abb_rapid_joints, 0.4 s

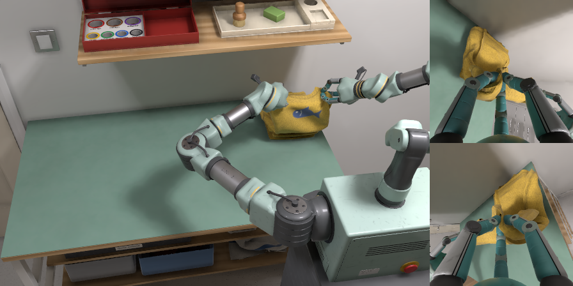R joints 131 23 -146 108 28 -20 -60, 638 -82 1011, 70 43 -58, -50 -29 -82, 3, tips 0 -8 147, 9 7 148, -8 4 148. L joints 82 39 -70 108 -145 73 20, 640 87 1011, 69 -43 -58, 49 -30 82, 1, tips 0 7 148, 9 -6 148, -7 -5 148. Torso joints 283. Base. Camera -551 503 1993, 70 -11 -70, -14 -99 1
T_ROB_R: MoveAbsJ [131.4,23.4,-146.3,108.2,28.1,-20.0,-60.3], vmax, fine, tool0;
T_ROB_R: g_MoveTo 2.5;
T_ROB_R: Set_thumb [0.0,-7.6,147.5];
T_ROB_R: Set_index [8.6,6.6,148.2];
T_ROB_R: Set_middle [-8.4,4.0,147.7];
T_ROB_L: MoveAbsJ [81.5,38.7,-69.6,107.7,-145.1,72.6,19.6], vmax, fine, tool0;
T_ROB_L: g_MoveTo 1.4;
T_ROB_L: Set_thumb [0.0,6.9,148.1];
T_ROB_L: Set_index [9.0,-6.2,147.7];
T_ROB_L: Set_middle [-6.7,-4.9,148.3];
Set_torso [283.3];
Set_base [0.0,0.0,0.0];

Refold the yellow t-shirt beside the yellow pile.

T_ROB_R: MoveAbsJ [136.1,25.0,-146.9,117.4,35.8,-21.9,-64.8], vmax, fine, tool0;
T_ROB_R: g_MoveTo 35.0;
T_ROB_R: Set_thumb [0.0,19.7,128.8];
T_ROB_R: Set_index [-25.2,-14.4,118.5];
T_ROB_R: Set_middle [24.2,-14.2,119.0];
T_ROB_L: MoveAbsJ [83.1,42.2,-70.0,116.9,-142.8,78.3,21.0], vmax, fine, tool0;
T_ROB_L: g_MoveTo 38.5;
T_ROB_L: Set_thumb [0.0,-22.4,127.6];
T_ROB_L: Set_index [-23.5,13.7,119.0];
T_ROB_L: Set_middle [28.0,16.3,117.5];
